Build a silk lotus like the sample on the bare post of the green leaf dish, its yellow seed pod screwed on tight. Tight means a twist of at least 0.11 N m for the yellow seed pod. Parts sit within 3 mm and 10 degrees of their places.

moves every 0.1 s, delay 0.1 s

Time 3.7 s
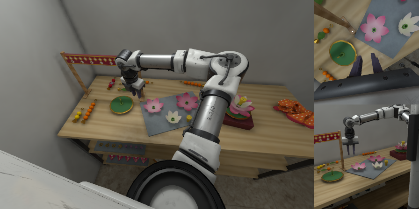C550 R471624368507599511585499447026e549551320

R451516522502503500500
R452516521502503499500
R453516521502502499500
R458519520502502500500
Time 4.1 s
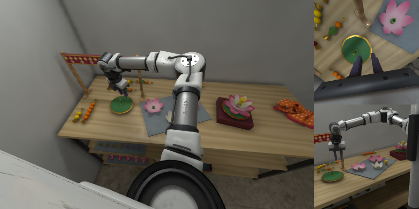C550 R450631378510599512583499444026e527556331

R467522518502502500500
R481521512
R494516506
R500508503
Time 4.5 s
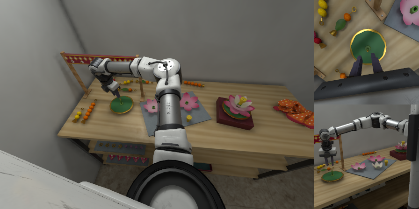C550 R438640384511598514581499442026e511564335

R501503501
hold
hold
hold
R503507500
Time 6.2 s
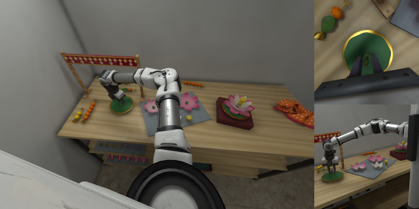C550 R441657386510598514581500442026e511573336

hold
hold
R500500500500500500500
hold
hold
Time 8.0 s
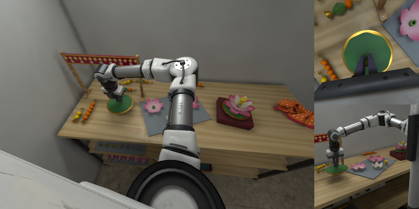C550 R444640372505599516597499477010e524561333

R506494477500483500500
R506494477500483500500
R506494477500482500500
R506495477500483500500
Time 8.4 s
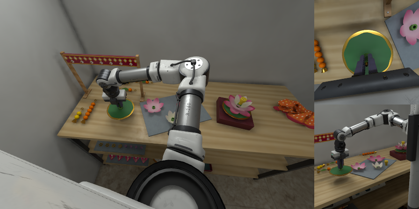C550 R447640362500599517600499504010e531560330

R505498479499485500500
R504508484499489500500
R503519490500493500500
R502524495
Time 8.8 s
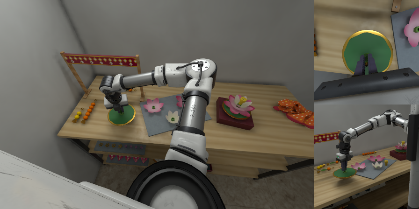C550 R449644355496599516597500525010e536561329

R500521498500499500500
R500514499
R500507498
R501502499
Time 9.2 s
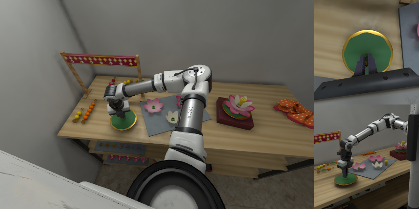C550 R449655354496599516596500527010e536567330

R500499499
R500498499
R500498499
hold
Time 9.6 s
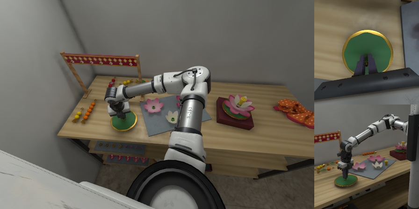C550 R449657354496599516596500526010e535568330

hold
R500494499
hold
hold
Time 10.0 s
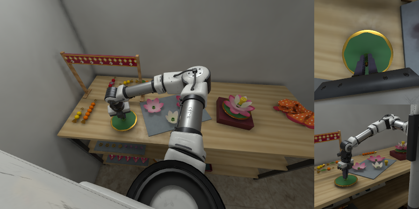C550 R449657354496599516596500526010e535568330

hold
R500500500500500500516
hold
hold
hold
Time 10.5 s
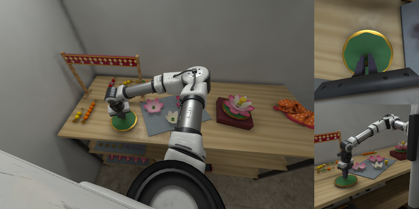C550 R449657355496599516596500526010e535568331

hold
hold
hold
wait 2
R500493499
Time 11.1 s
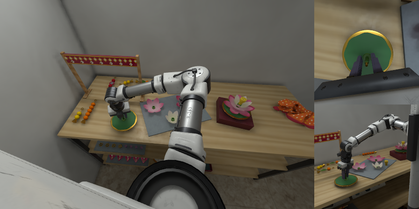C550 R449657355496599516596500526026e535568331

R500485499
R502470500
R506459502499502500500
R521466507499506500500
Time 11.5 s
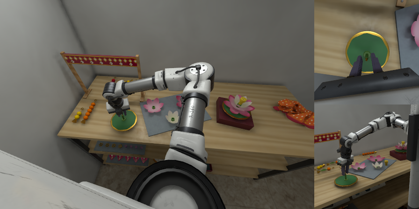C550 R449647354496599516597500526026e536564330

R537481512498511499500
R546494515497515499500
R549500516497516500500
R550502517498516500500
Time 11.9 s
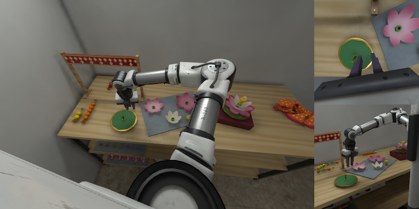C550 R466640359499599514600500508026e547558324

R550503516498516500500
R550503516498516500500
R550502517498516500500
R549502516497515500500
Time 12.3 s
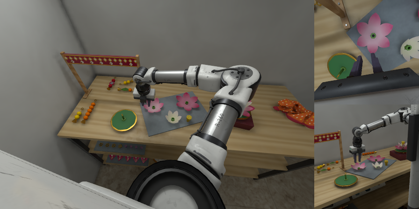C550 R488641366501599510599500484026e560558315

R549503516497515500500
R549503516498516500500
R549502516498516500500
R549502516498516501500
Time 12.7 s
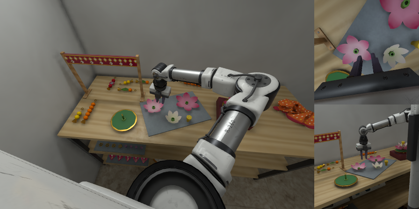C550 R509642373503600506592500461026e568559308

R549502516498516501500
R549502517498515501500
R549502517499515501500
R549502516499516501500
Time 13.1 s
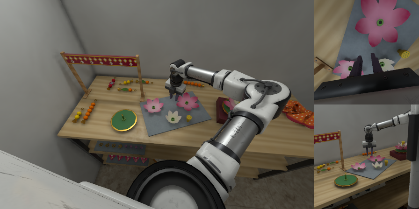C550 R531643380502600502580500441026e573561303

R548504515498516501500
R541510514499513501500
R533516512499510501500
R519516507500506500500
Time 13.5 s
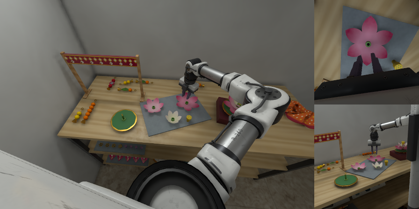C550 R550647386500600499566500425026e575566302

R507513503500503499500
R501508500
hold
R500500500
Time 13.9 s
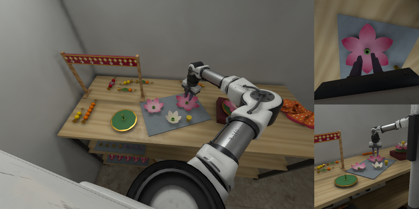C550 R554652387500600499562499422026e575569303

hold
hold
R501506499
R501514499501499500500
R501519499
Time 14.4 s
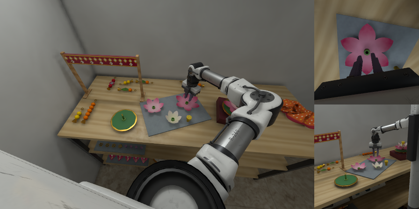C550 R554653387500600499563499422026e575570303

R501519499
R500515500
R500510500
R500505500
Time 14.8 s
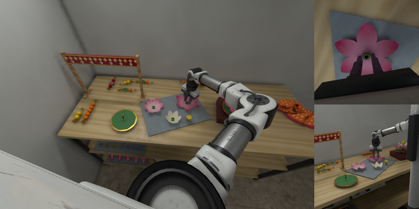C550 R554661387500600500563500422026e575574303

R500502500
R500501500
R500501500500500500474
R500500500
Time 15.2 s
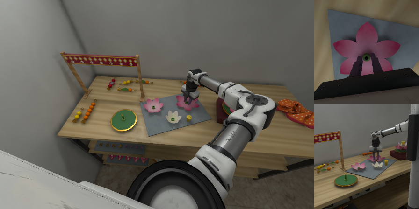C550 R554662387500600500563500422026e575575303

hold
hold
hold
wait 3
R500491500
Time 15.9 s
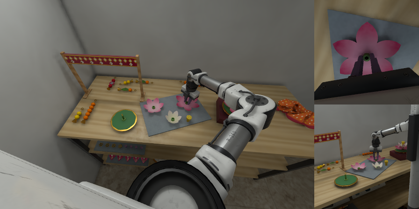C550 R554662387500600500563500422021e575575303

R500481500
R499467499
R496457498
R484457494499499500500
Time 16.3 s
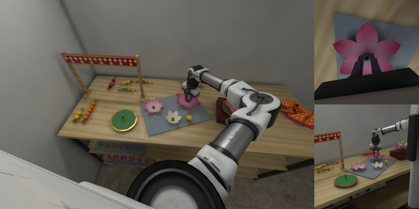C550 R554654386500600500563500422021e575570302

R471465490499497500500
R460480487500496500500
R454493484500495500500
R450499483499495501500
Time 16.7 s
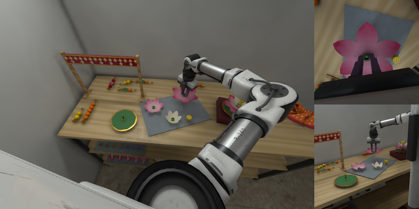C550 R543639383501600500566499425021e575561301

R450500484499495501500
R450501484500495500500
R451501483500496500500
R450500483500496501500
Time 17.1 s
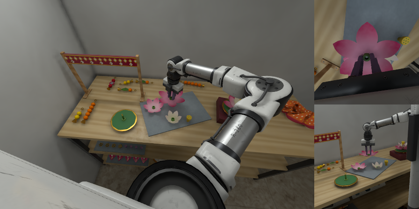C550 R521638376501600500571499430021e571558304

R450500484500495501500
R451500484499495500500
R451500483499495500500
R450500483500495500500
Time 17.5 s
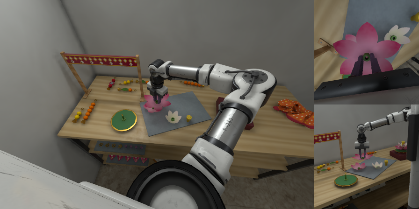C550 R499639369501600500576499435021e564557311

R450500484500495500500
R451500484500495501500
R451500483500496501500
R451500483500496500500
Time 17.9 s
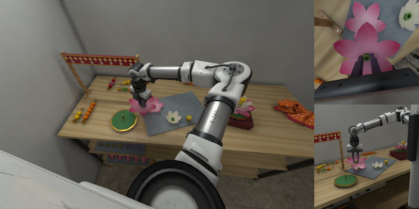C550 R477639362501600499581499441021e554557320

R451500483500495500500
R455503485500495500500
R462506488500496501500
R476509492500498501500
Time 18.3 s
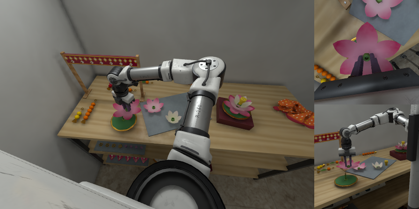C550 R456639355501600500585499447021e539558328

R489510496
R497507499
hold
hold
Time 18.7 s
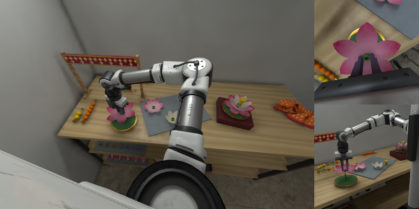C550 R449643353500600500586500448021e534560330

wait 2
R500501500
R500503501
R500504501
R500505500
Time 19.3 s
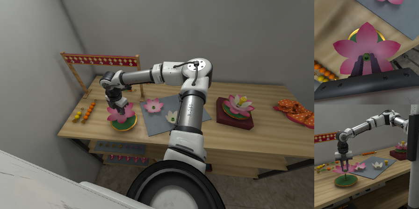C550 R450644353500600500586500448021e534561330

R499505500
R499505500
R500505500
R500505500
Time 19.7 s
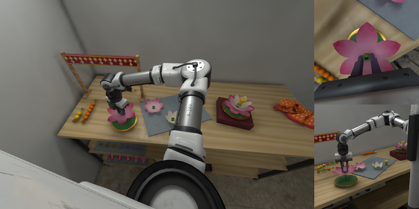C550 R449646353500600500586500448021e533562330

R500505500
R500506500
R501506500
R501505500
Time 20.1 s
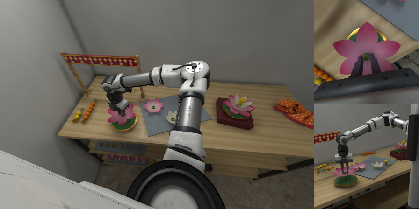C550 R449648353500600500586500448021e533563331

R500505500
R500506500
R500506500
R500505500
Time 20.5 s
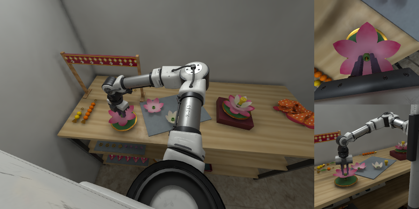C550 R449650353500600500586500448021e533564331

R500505500
R500505500
R500505500
R501505500
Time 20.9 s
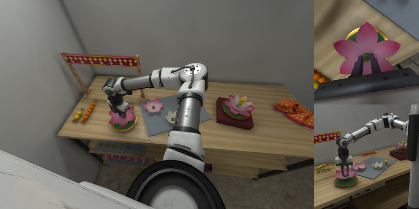C550 R449653353500600500586500448021e533566331

R501505500
R500505500
R500506500500500499500
R500506500
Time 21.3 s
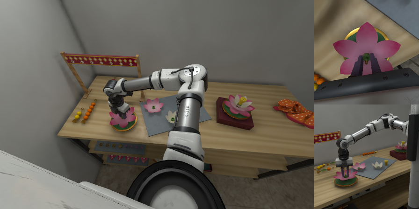C550 R449655353500600500586500448021e532567331

R500505500
R500505500
R501504500500500500515
R501502500500500500505
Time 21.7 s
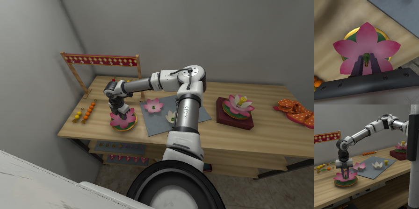C550 R449657353501600500586499448021e532568332

hold
hold
hold
hold
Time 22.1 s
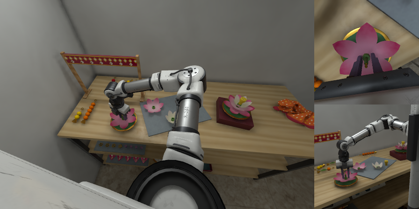C550 R450657353501600500586499448026e532568332

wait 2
R499491500
R500480500
R502466501500499500500
R506457503500498500500
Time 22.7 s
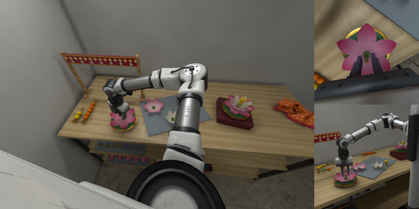C550 R450652353501600500586499448026e532566331

R520468510500492500500
R535486518500485500500
R542498523500482500500
R543503524500482500500
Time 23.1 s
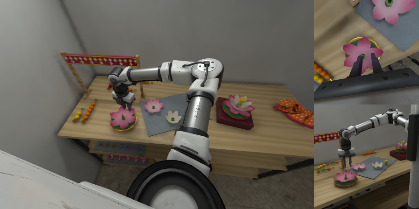C550 R460640359500600500593500462026e540559327

R544505524500482500500
R544505524500482499500
R544505523500482499500
R542506522500482500500
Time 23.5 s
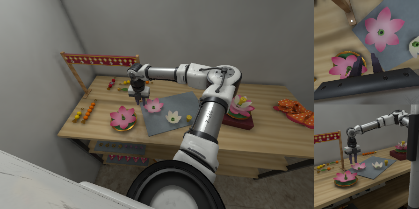C550 R480642369500600500599500489026e552562322

R538512520500484500500
R531518517500487500500
R519519511500492499500
R508515505
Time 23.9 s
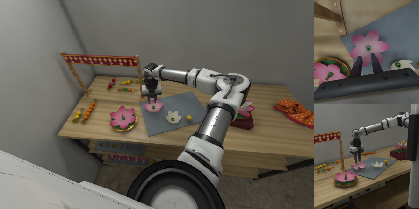C550 R495648377500600499599500511026e559566318

R502508501500499500500
hold
hold
hold
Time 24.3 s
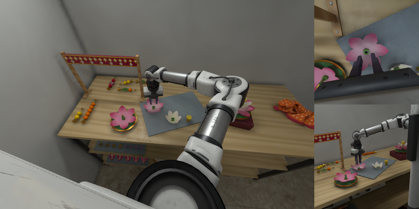C550 R496651377500600499599500513026e559569318

hold
R499507500
R499514499
R499518499
R500518500
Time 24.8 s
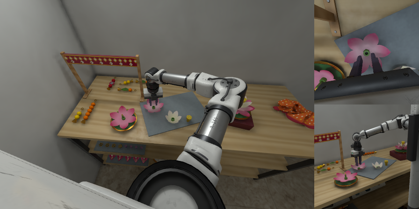C550 R496655377500600499599500513026e559570318

R500515500
R500509500
R500505500
hold
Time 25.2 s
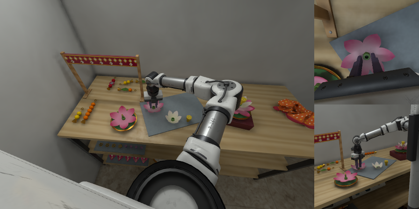C550 R496661377500600499599500513026e558573319

R500501500
R500500500500500500474
hold
R500500500
hold
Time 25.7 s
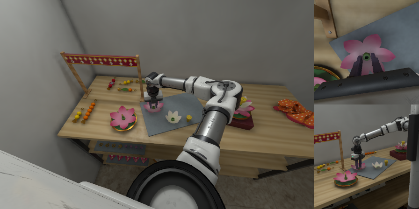C550 R496661377500600499599500513026e558574319

hold
hold
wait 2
R500492500
R500481500
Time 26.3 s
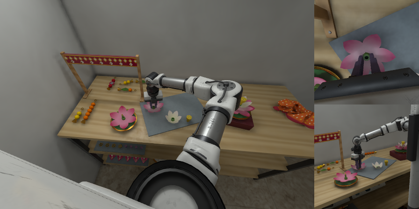C550 R496661377500600499599500513019e558574319

R499466499
R496456498
R486458492500499500500
R473466485500498500500
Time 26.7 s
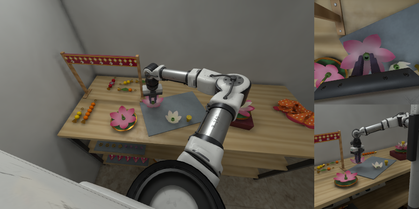C550 R494645376500600500599500513019e559567317

R462480480500497500500
R457492477500496500500
R454499476499496500500
R454500476499496500500
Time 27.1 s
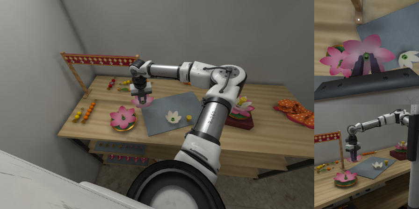C550 R478638368501600500598500518019e554561320

R454501475500496500500
R454501475500497500500
R458503478500497500500
R465506482500497501500
